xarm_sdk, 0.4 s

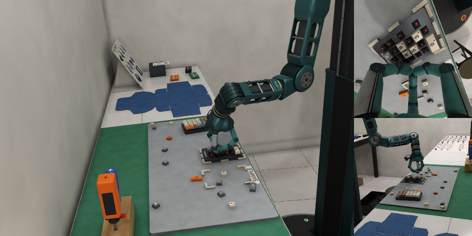R 420 -4 52, 0 0 -100, -31 95 0, 3, tips 0 -11 135, 8 5 134, -8 5 133. Base. Camera 787 1029 663, -19 -90 -39, -96 25 -9
arm.set_servo_cartesian([420.2, -4.4, 51.6, -179.8, 0.1, -162.2])
arm.set_gripper_position(16)
arm.move_thumb(0.0, -11.1, 134.6)
arm.move_index(7.8, 4.5, 134.0)
arm.move_middle(-7.9, 4.5, 133.5)
base.move(0.0, 0.0, 0.0)

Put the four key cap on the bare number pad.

arm.set_servo_cartesian([442.8, 70.1, 57.8, -180.1, 0.0, -167.3])
arm.set_gripper_position(143)
arm.move_thumb(0.0, -21.1, 136.6)
arm.move_index(17.7, 9.8, 136.0)
arm.move_middle(-17.8, 9.9, 136.5)
base.move(-0.1, 0.0, 0.0)
